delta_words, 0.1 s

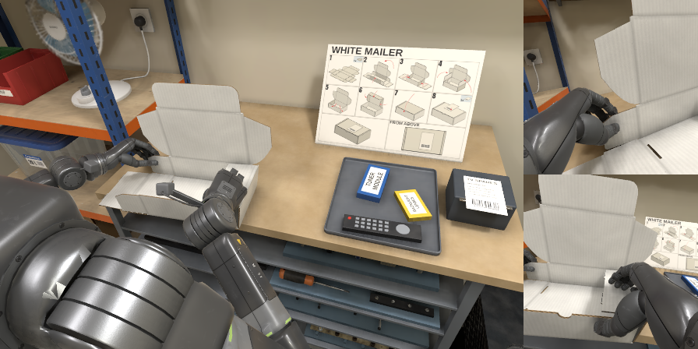R -149 535 611, -34 76 55, 48 -37 80, 71, tips 15 3 125, 21 90 126, 4 90 126, -12 92 122, -28 91 109. L -351 564 805, 70 67 26, -26 57 -78, 0, tips 18 -43 124, 27 -58 125, 5 -52 125, -11 -49 119, -28 -53 110. Base. Camera 1470, -4 62 78, 100 7 0

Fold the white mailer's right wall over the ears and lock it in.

R left 1 down 1 away 2 tipaway 3 cw 1 tipleft 3 open 2t500499500i500501500m500501500r499501500l500502499 L right 1 tipaway 0t492474486i493518491m499510494r501504498l500500500 B500500500
